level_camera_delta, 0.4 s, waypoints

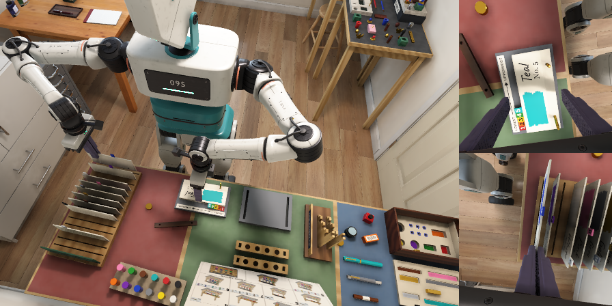R -460 905 538, 1 100 1, -21 1 -98, 2. L -52 942 431, -1 100 -1, 19 2 98, 93. Base. Camera 1032, 5 85 53, 100 -5 0

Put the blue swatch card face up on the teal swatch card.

R518433487514513491498 L449442482479528514500 B500500500
